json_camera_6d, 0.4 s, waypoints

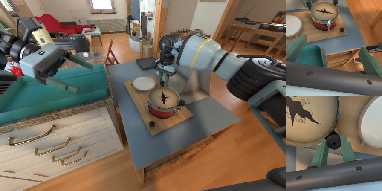R 115 -76 562, 0 72 69, -77 -45 46, 27. L -206 -66 327, 83 37 43, 0 76 -65, 110. Base. Head -7 44. Camera 453, 0 -72 -69
{"right": {"position": [0.115, -0.076, 0.562], "rotation": [-0.642, 0.528, -0.556, -0.767, -0.446, 0.462], "gripper": 0.027}, "left": {"position": [-0.206, -0.066, 0.327], "rotation": [0.564, -0.538, -0.627, -0.003, 0.758, -0.652], "gripper": 0.110}, "base": [0.000, 0.000, 0.000], "head": [-0.131, 0.764]}

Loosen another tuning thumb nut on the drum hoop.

{"right": {"position": [0.114, -0.077, 0.561], "rotation": [0.231, 0.674, -0.701, -0.973, 0.151, -0.175], "gripper": 0.000}, "left": {"position": [-0.206, -0.066, 0.327], "rotation": [0.564, -0.538, -0.627, -0.003, 0.758, -0.652], "gripper": 0.110}, "base": [0.000, 0.000, 0.000], "head": [-0.131, 0.764]}
